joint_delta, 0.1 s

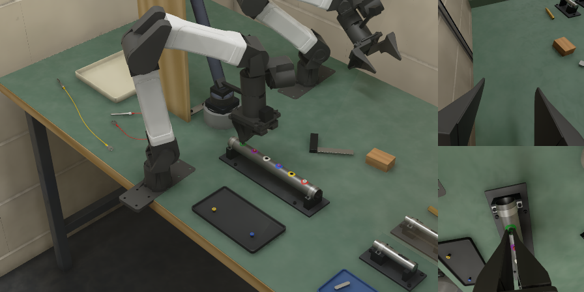R joints 57 -8 122 64 95 62, 160 -104 74, 9 -2 -100, 8 100 -1, 7. L joints -54 -48 160 38 36 108, 284 332 134, 83 -23 -51, -41 -87 -27, 75. Camera 1075 -1189 1138, -54 58 -61, 74 67 -1

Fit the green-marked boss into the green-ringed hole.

R499502502497500498493
